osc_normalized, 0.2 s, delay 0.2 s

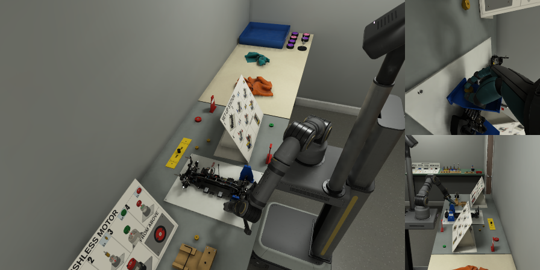R 301 342 48, -11 -57 -81, 99 0 -13, 0, tips 11 30 103, 22 46 104, 6 37 56. Base. Camera 133 944 1066, 32 -66 -68, -92 -39 -6

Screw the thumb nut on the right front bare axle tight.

[-0.008, -0.005, -0.004, 0.003, -0.391, 0.006, 1.00, 0.000, 0.000, 0.000, 0.001, -0.001, -0.007, 0.000, 0.000, 0.000, 0.000, 0.000, 0.000]
